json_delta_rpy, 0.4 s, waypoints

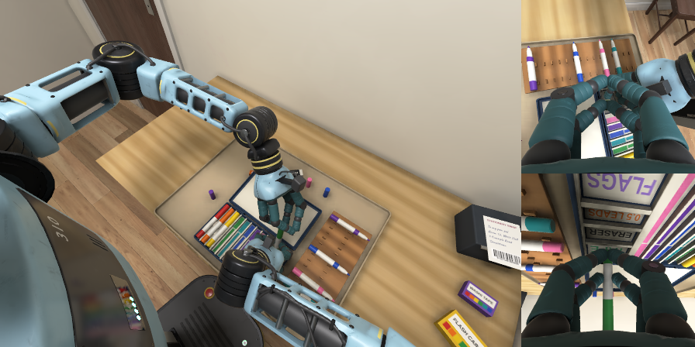R 351 -51 828, 49 15 -86, -29 96 0, 0, tips 19 -7 130, 19 6 130, -19 12 132, -19 -13 132. L 390 -53 929, -18 -61 -77, -98 7 17, 0, tips 19 5 131, 19 -7 131, -19 -9 131, -19 5 129. Base. Camera 225 -176 1431, 35 43 -83, 75 -67 -3

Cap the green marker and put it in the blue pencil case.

{"right": {"position": {"x": -0.1, "y": 0.0, "z": -0.6}, "rotation": {"roll": 0.0, "pitch": 0.1, "yaw": 0.0}, "thumb": {"thumb_x": 0.0, "thumb_y": 1.6, "thumb_z": -0.7}, "index": {"index_x": 0.0, "index_y": -3.0, "index_z": -1.8}, "middle": {"middle_x": 0.0, "middle_y": -7.2, "middle_z": -2.8}, "ring": {"ring_x": 0.0, "ring_y": 7.8, "ring_z": -2.9}}, "left": {"position": {"x": 2.1, "y": -0.9, "z": 15.5}, "rotation": {"roll": -0.1, "pitch": 0.2, "yaw": -0.1}, "thumb": {"thumb_x": 0.0, "thumb_y": -2.6, "thumb_z": -1.1}, "index": {"index_x": 0.0, "index_y": 4.2, "index_z": -1.4}, "middle": {"middle_x": 0.0, "middle_y": 5.3, "middle_z": -1.6}, "ring": {"ring_x": 0.0, "ring_y": -3.7, "ring_z": -0.1}}, "base": {"forward": -0.3, "left": 0.0, "turn_left": 0.0}}
